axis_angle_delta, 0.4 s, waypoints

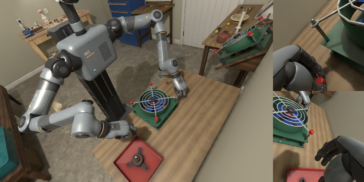R 491 -268 176, 1 0 -100, 61 79 0, 50, tips 17 14 123, 27 80 124, 6 80 125, -13 40 66. L 564 183 22, 0 0 -100, -89 46 0, 12, tips 16 -31 124, 25 -59 125, 6 -59 125, -13 -40 63. Base. Camera 773 -376 731, -51 47 -72, 80 57 -20

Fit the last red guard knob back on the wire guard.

right position: 0.0 0.0 0.0; gripper: 5.0; thumb: 0.0 0.0 0.0; index: 0.0 0.0 0.0; middle: 0.0 0.0 0.0; ring: 0.0 0.0 0.0
left position: 0.0 0.0 1.5; gripper: 0.0; thumb: 0.2 -1.4 -0.4; index: -0.1 0.9 -0.3; middle: 0.0 0.7 -0.3; ring: 0.0 0.0 -0.4
